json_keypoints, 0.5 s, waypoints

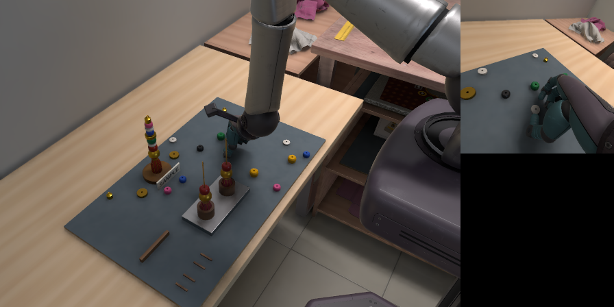R 556 -55 788, 28 19 -94, 56 -83 0, 18, tips 17 24 107, 17 69 108, 6 44 74, -10 40 66, -21 39 59. Base. Camera 60 566 1512, 45 -58 -68, -79 -61 -1
{"arm": {"points": [523.2, -77.2, 900.7, 546.1, -39.1, 787.7, 566.9, -70.3, 787.6], "thumb": [17.1, 24.1, 106.7], "index": [16.9, 69.4, 107.9], "middle": [6.2, 43.7, 74.1], "ring": [-9.6, 40.4, 66.2], "little": [-21.2, 38.6, 59.5]}, "base": [0.0, 0.0, 0.000]}

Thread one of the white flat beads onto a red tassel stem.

{"arm": {"points": [525.1, -79.4, 879.7, 550.3, -44.8, 766.6, 566.6, -69.2, 766.6], "thumb": [18.1, 29.1, 106.7], "index": [17.7, 62.7, 107.6], "middle": [6.2, 43.8, 74.2], "ring": [-10.6, 40.4, 66.2], "little": [-21.0, 38.6, 59.4]}, "base": [0.0, 0.2, 0.000]}
